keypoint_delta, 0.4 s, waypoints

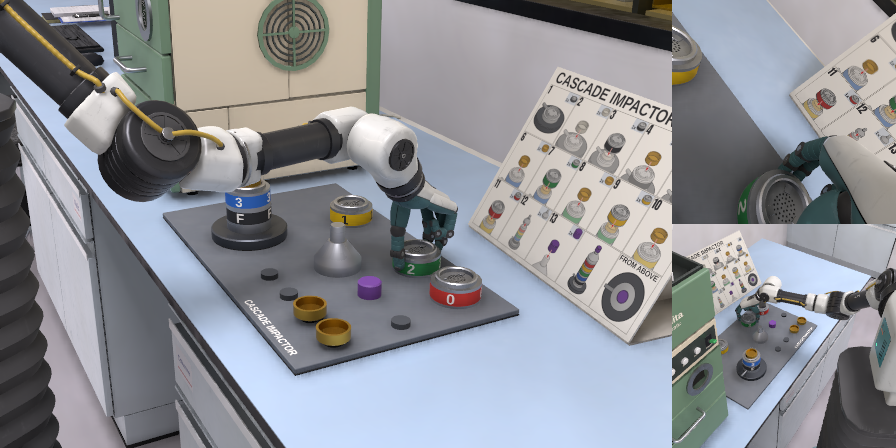R 122 547 1179, 0 100 0, 66 0 75, 65, tips 16 8 124, 24 88 126, 6 88 125, -10 40 63, -21 39 57. Base. Camera 581, 0 39 92, 100 0 0

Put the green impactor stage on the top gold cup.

R489472508511500513492499492t501528496i499486499m500485497r500500496l500500497 B500500500
